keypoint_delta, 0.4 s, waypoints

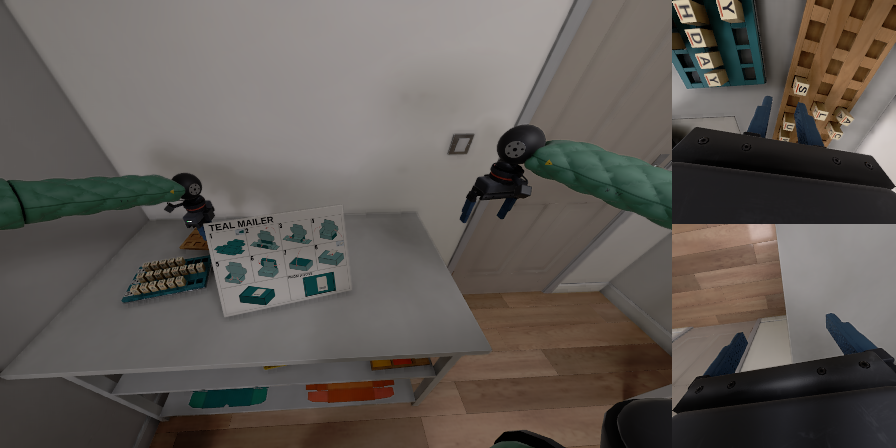R 431 396 523, 0 100 0, -99 0 -15, 110. L -493 579 650, 0 100 -1, 5 1 100, 33. Base. Camera 1477, 0 63 78, 100 0 0

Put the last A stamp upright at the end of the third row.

R500500500500501501500500500 L528518614510499500490500503 B500500500
